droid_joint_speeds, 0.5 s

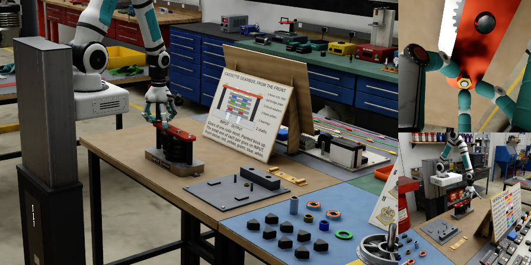R joints -13 21 138 1 20 -130, 394 77 135, 0 0 -100, -79 61 0, 29, tips 0 -23 133, 113 -36 129, 13 18 132, -14 18 133, -113 -37 129. Torso joints 839. Base. Camera -803 -1834 817, 56 77 -31, 81 -59 2

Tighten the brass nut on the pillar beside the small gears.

[0.00, 0.00, -0.01, -0.02, 0.02, 0.04, 0.86, 0.000, 0.010, 0.000, 0.000, 0.000, 0.000, -0.006, -0.006, 0.002, 0.006, -0.008, 0.000, 0.000, 0.000, 0.000, 0.000, 0.000, 0.000, 0.000]
